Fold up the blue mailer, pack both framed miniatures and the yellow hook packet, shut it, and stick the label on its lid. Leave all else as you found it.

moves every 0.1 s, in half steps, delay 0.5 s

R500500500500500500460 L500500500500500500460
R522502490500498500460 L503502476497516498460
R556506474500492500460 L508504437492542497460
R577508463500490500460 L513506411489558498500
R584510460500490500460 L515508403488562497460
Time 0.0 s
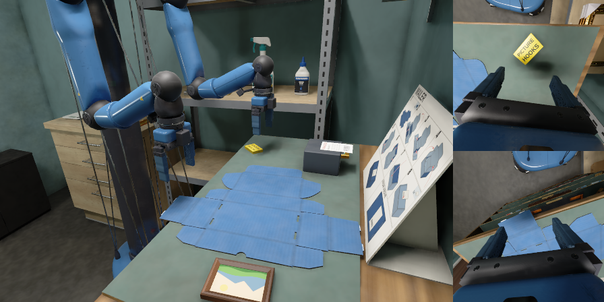C522 R461585420500600500554500584094e396551460 L529585499500600500555500584094e466549542

R585510458500490500460 L512508404488564497460
R583508462500488500460 L511506406486562496460
R581506463498488499469 L510506408486562496460
R580506462499490497500 L512506409486562496471
R580508462499490497500 L512504409486562496500
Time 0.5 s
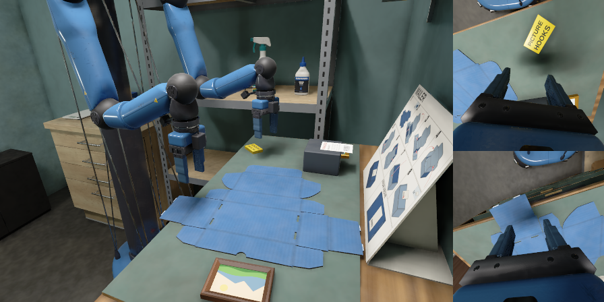C522 R473586414500600500550500587053e405550454 L531586485500600494579503561065e470548538

R583508462500488500500 L513506407488562497500
R560506471500492500500 L513506407488562497500
R526502488 L513506407486562496500
L509502433489546495500
R497496501 L501498472495520497500
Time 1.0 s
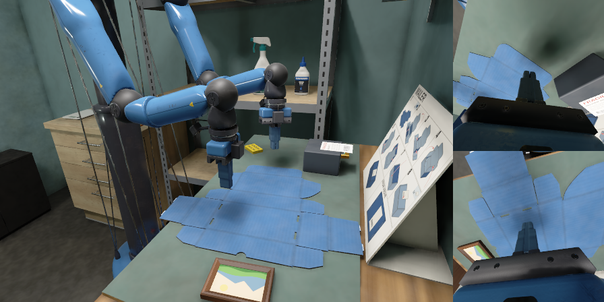C522 R496589403500600500541500591000e426542443 L534588459496598483600505505000e479542525

L498498499498504499500
hold
hold
hold
L501500498
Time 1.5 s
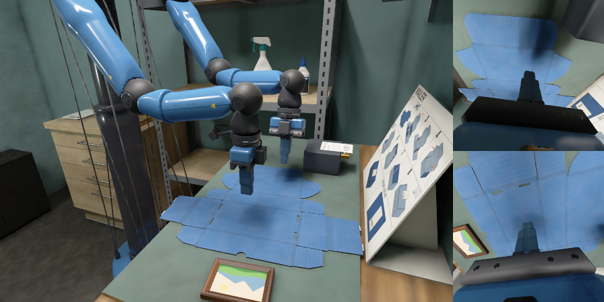C522 R507591398499600500536500593000e437534437 L537590437489597477590500456000e489530510

hold
hold
hold
hold
R499498502
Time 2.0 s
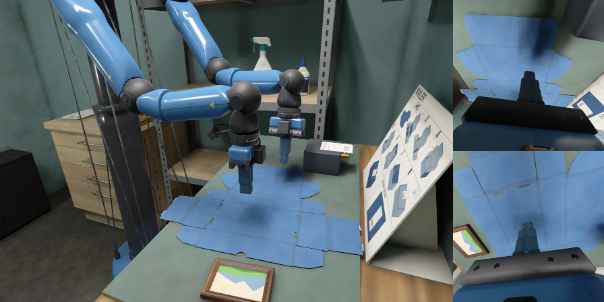C522 R506590398500600500536500593000e437535437 L537590437489597477590500455000e490530510

hold
hold
B500499500
B500493501
B499483502
B498471504
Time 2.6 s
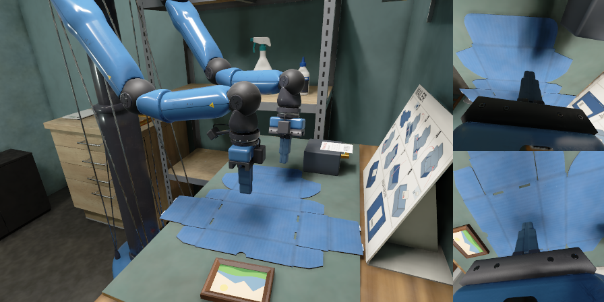C522 R506590398500600500536500593000e437535437 L537590437489597477590500456000e490530510

B497461505
B497454505
B496450505
B496448506
B497449507
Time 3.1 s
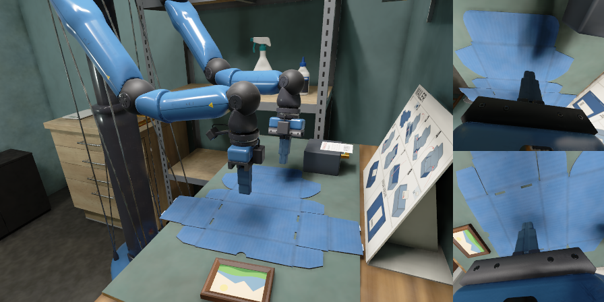C522 R505590397499600500536501593000e435535435 L536590435488596476590500456000e488530507

B497453506
B497459505
B498468504
B499478503
B499489501
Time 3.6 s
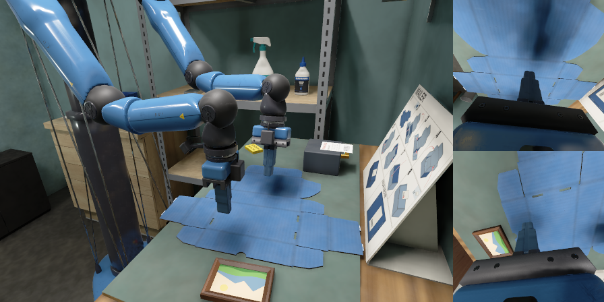C522 R491590377500600500534500594000e421535415 L521590416489597477591500458000e473530488

hold
R505498508
hold
hold
hold
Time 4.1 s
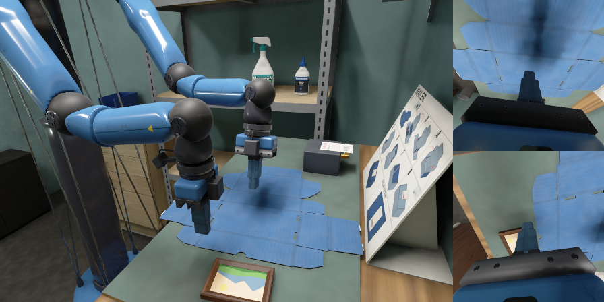C522 R481590362500600501532499595000e411535399 L511590402490597477591500459000e461530473

hold
hold
hold
hold
hold
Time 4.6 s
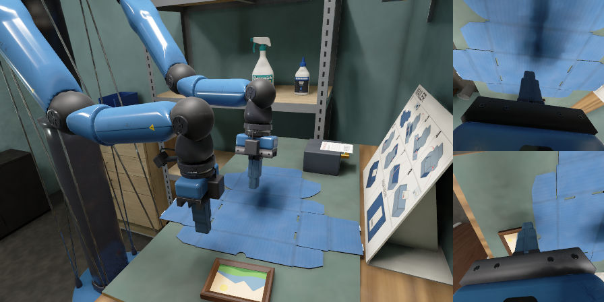C522 R482590363500600500532500595000e411535399 L511590403490597476591500459000e461530473

hold
R500542500 L499538502
R502580501500498500500 L498574503
R502574504 L501570503
R502546504 L502548501
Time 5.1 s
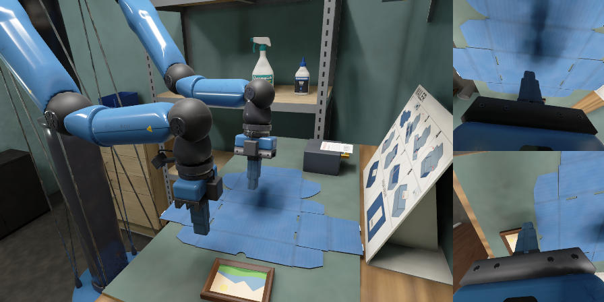C522 R482590362500600500532500595000e411535398 L511590402490597476591500459000e460530473

R501528506 L501536503
R500516507 L499528502
R502508513 L499524502
R509506515
R511506509
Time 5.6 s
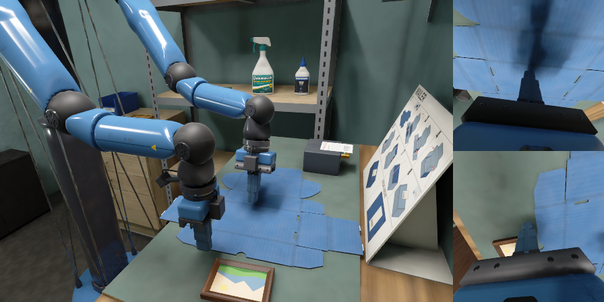C522 R482602363499600500532500595000e412534398 L511601402489597476591500459000e462528472

R511504509
R511492509
R511478512
R513466517
R515460526
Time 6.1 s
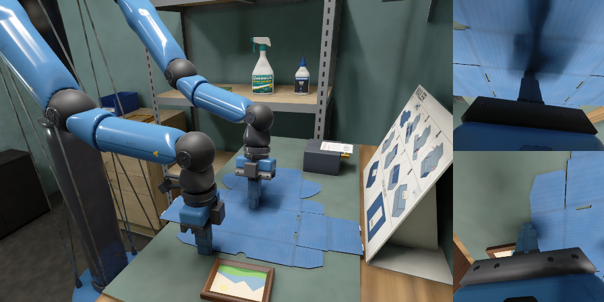C522 R482606365500600499532501595000e412534399 L511605403491597476591499459000e463526471

R520460536
R524464548
R529476563
R529490563
R529508563
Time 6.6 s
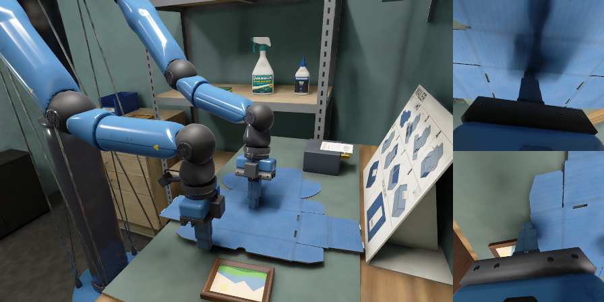C522 R482601366499600498532502595000e411535400 L511605403491597477591499459000e463527471

R527524559
R527540552
R521542541
R511506516
R503474492501500498540
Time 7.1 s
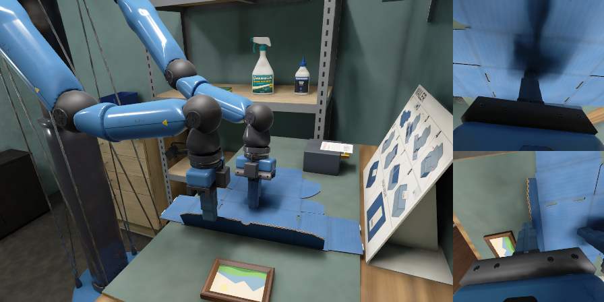C522 R485591376499600498532502595000e412535404 L511605403491597476591498459000e463526471

R498462477
R496464469
R494474461
R493486458
R495496471
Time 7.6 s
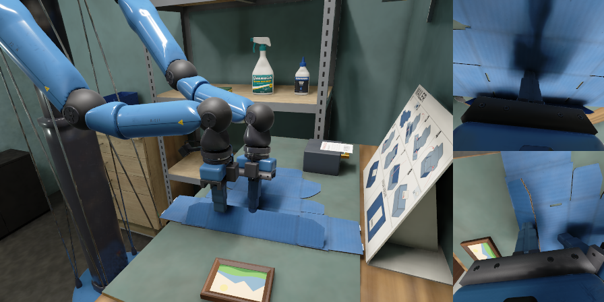C522 R490595388500600499532501595000e414536409 L511605403490597476591499459000e463527471

hold
hold
hold
hold
hold
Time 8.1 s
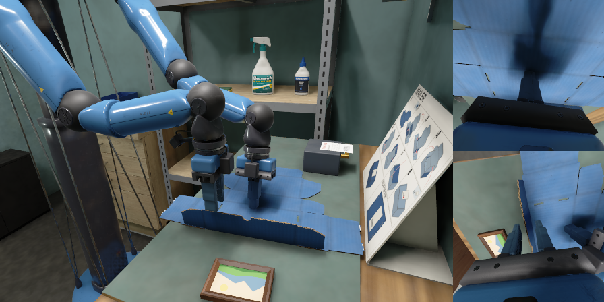C522 R487587380501600500532500595038e412536406 L511605403490597476591499459000e463527471

hold
R508504495
R511506493
R510506495
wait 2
R501524491
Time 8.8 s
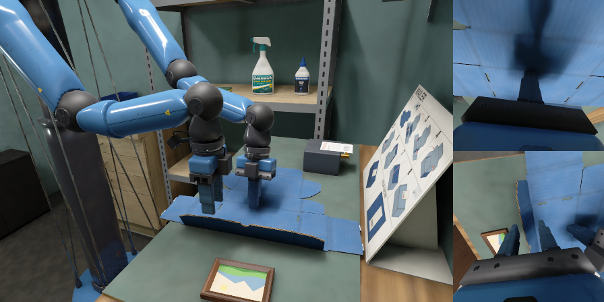C522 R487587379501600500532500595040e412536405 L511605403490597476591499459000e463527471

R498544487500500500480
R500544496
R507536507 L499516502
R511528516 L499484502
R511520521 L499452502
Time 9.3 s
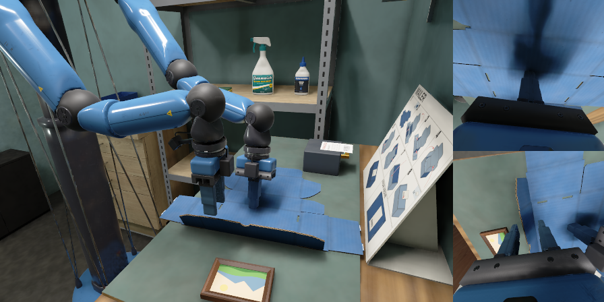C522 R487587378500600500532500595040e413535405 L511605403490597476591499459000e463527471

R507510516 L500454500
R501504510 L496482502
hold
R499506502502498501480
hold
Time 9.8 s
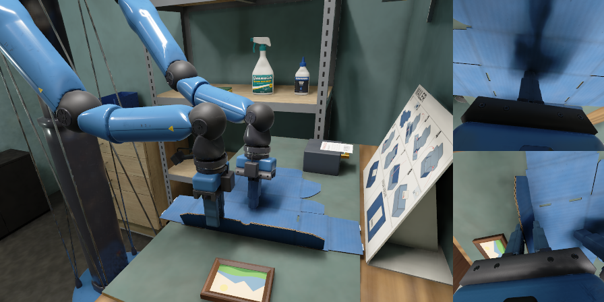C522 R488597379500600500532500595020e412536405 L511604403490597477591500459000e462528472

hold
hold
R498510496499500502500 L503500499
hold
hold
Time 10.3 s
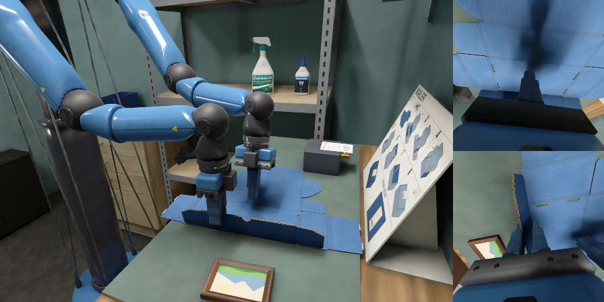C522 R489597381500600500532500595020e413535406 L510598403490597476591500459000e461529473

hold
hold
hold
hold
hold
